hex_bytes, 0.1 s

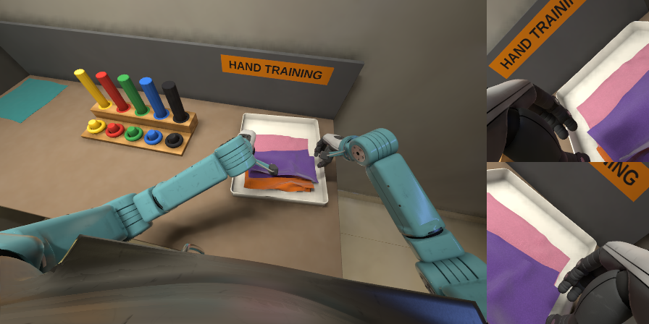R 256 523 347, -11 99 -3, 10 4 99, 29, tips 15 25 124, 21 69 126, 4 69 126. L 15 495 347, 2 99 15, -12 15 -98, 30, tips 15 -24 125, 21 -69 125, 4 -69 125. Base. Head 9 57. Camera 1412, 0 84 54, 100 0 0

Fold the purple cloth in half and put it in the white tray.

80A85C8538888517F0B18800800800800800800800800800800800800800800800AFC800800800800800800800800800800800800800800
